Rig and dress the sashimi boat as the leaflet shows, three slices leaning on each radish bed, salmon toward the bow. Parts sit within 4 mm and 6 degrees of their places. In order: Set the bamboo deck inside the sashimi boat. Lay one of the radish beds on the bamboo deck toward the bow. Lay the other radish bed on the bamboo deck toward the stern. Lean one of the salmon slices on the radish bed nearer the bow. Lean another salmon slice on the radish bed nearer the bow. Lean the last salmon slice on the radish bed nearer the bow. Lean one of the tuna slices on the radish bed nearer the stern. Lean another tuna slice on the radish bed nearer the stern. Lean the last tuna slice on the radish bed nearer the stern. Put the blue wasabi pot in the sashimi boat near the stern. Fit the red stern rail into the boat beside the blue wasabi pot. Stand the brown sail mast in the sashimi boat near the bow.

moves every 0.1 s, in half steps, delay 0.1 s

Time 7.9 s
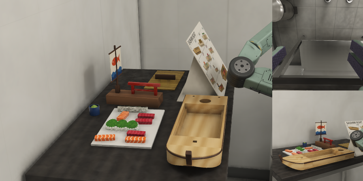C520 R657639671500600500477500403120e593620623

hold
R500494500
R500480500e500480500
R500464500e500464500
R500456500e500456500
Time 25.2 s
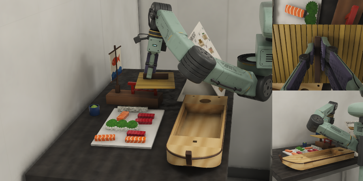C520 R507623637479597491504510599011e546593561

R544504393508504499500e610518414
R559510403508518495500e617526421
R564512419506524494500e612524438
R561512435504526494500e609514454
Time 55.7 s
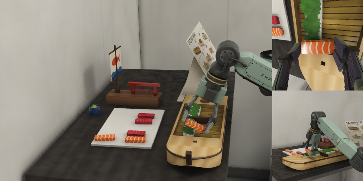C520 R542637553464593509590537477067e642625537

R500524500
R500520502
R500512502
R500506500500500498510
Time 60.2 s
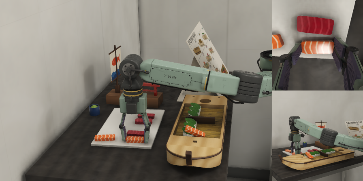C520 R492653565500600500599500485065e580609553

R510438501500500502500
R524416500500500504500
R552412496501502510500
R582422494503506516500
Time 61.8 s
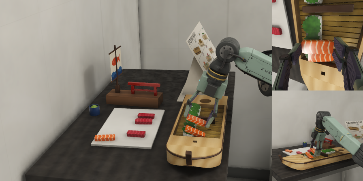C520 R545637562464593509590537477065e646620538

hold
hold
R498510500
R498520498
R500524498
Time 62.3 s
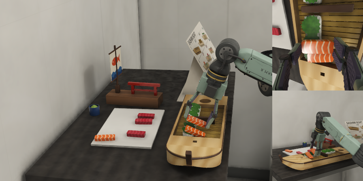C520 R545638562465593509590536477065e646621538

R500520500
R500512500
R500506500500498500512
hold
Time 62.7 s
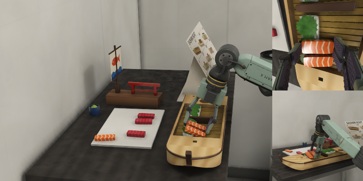C520 R545643562465593509590536477065e646623538

R500502500500500500500
hold
R500500500
hold
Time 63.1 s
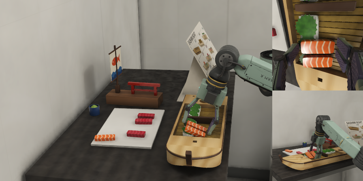C520 R545643562465593509590537478077e646624538

R500498500
R504486500e496506498
R510472499e494504498
R506460498e494484500
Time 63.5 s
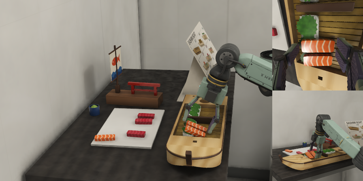C520 R545641562464593509590537478077e646624538

R494452498500498498503
R460448503499496492500
R420450508497492488500
R391466512497490486500
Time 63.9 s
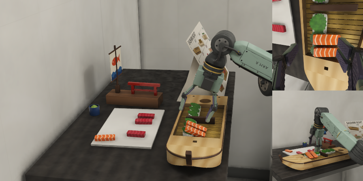C520 R540630562468594508592533480080e640617538

R377484515497488484500
R369496515497488484500
R367504515495488484500
R369512513495486484500
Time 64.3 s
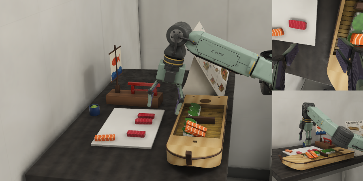C520 R513627565480598504597520487080e611603542

R369518515497486486500
R371526515497488486500
R379534513497490486500
R395544511497490490500
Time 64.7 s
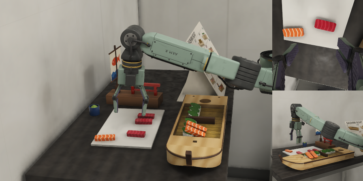C520 R485631569492600501600508496080e579599558

R412552508497492492500
R434554505498494494500
R452560505498496496500
R472556502498498498500
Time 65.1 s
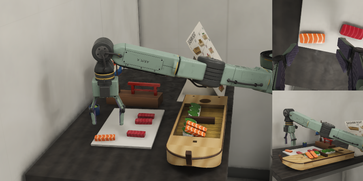C520 R468641571500600501600500501080e556604580

R488540499
R496522496
hold
hold
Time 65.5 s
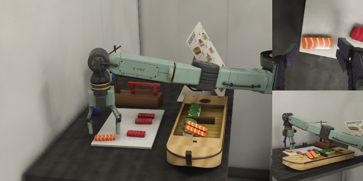C520 R466648571500600501600500502080e552609584

hold
R500510502
R500520504
R500522502
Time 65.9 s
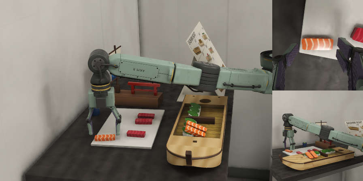C520 R466650571500600500600500502080e553609583

R500518502
R500510500498500500500
R500506500498500500486
hold
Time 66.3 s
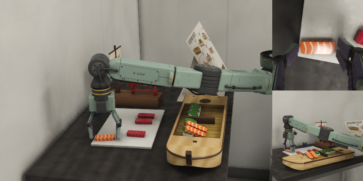C520 R466653571500600499600500502080e554611581

hold
hold
hold
hold
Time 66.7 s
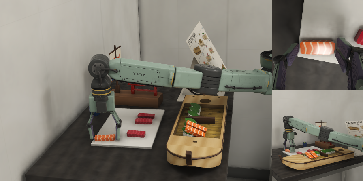C520 R466654571500600499600500502075e554611580

hold
R500500500500500500495
R500498500
R500488500
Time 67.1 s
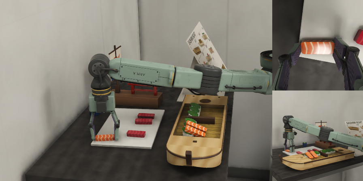C520 R466653571500600500600500502066e554611580

R504470500500500500490
R522446500500502502490
R542432499500504506500
R566438497501506510505
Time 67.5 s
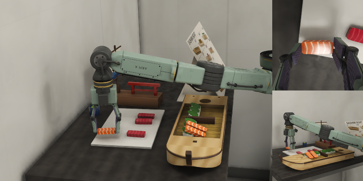C520 R469645572499600499600501501063e556608579

R584448500501508510500
R598458499501510512505
R610466500503510514500
R620472500505510514500
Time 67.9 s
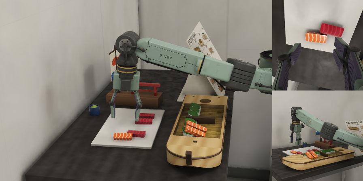C520 R487635571489599499599511494066e576601560

R592482502503508510500
R542494501
hold
hold
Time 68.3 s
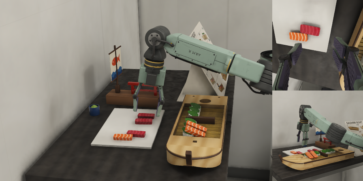C520 R503631571482598501598518490066e596601548

hold
R498492500500492500500
R494484500500478500500
R490484499500454498500
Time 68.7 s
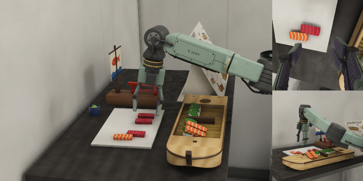C520 R503630571483599500598517495066e596600548

R484492497500430496500
R480500499502412494500
R478504500504404494514
R478508498502404496500
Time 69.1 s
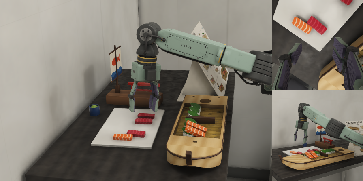C520 R499629571489599493587513548066e591594553

R478510498502404498500
R478512500504404498500
R476514500506400500500
R476516500504402500500
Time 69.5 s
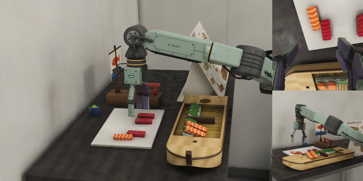C520 R494631571498600491533509594080e583591560

R478516500504402500500
R478518500504402502500
R476520500504402504500
R476522500504404504500
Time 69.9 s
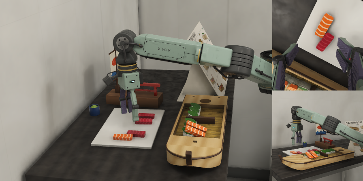C520 R489635571503600495460506591080e576592565

R478526500504406504500
R480528499502414506500
R482530499500422506500
R486534499500436504500
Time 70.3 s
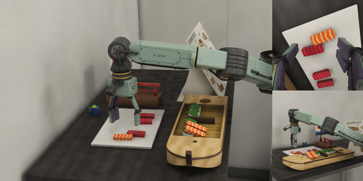C520 R484641571502600499411502545080e572594567

R488534501502454502500
R492530501502472502500
R496522500500488502500
R500512500
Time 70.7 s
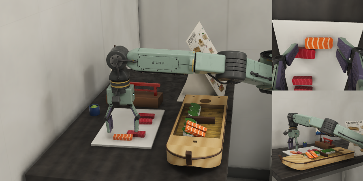C520 R482648571500600500401500516080e571596566

R500504500500500500500
hold
hold
R498508502
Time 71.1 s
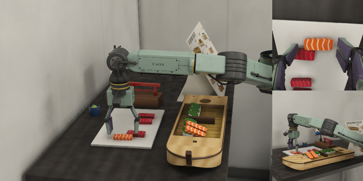C520 R482649571500600500401500516080e572597566

R496518502500498500500
R498522502
R500518500
R500510500
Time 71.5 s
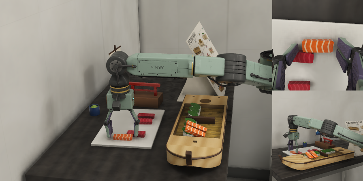C520 R481652571500600500401500515080e571598565

R500506500
hold
hold
R500498500500500500485
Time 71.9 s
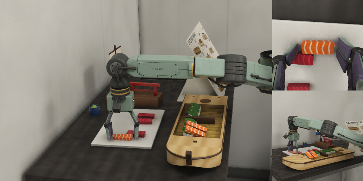C520 R481654571500600500401500515080e571599565

hold
hold
hold
hold
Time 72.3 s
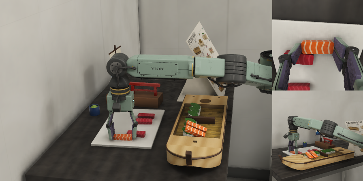C520 R481653571500600500401500515066e571599565

hold
R500486500
R502468500500502500500
R508446501498514498500
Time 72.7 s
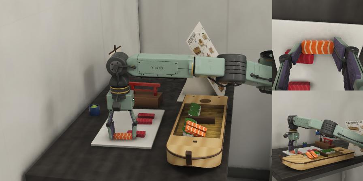C520 R481651571500600500401500515065e571598565

R520436501498528496500
R536442499498550494500
R554452498497572492500
R562464500495584492500
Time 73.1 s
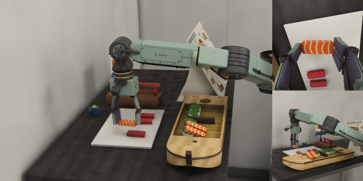C520 R487639571503600498410504543065e574593566

R562474500493588492500
R564480500491590491500e544508463
R566482499491592493500e543530453
R566484497492592495500e551530452
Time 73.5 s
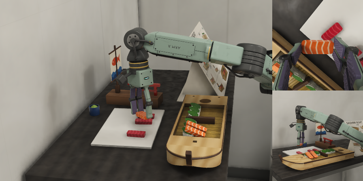C520 R501633571504599489457512589065e584590560

R566486497490592497500e559522458
R564488499490592499500e565516461
R564492501490594501500e573518461
R564492501490592503500e579526460
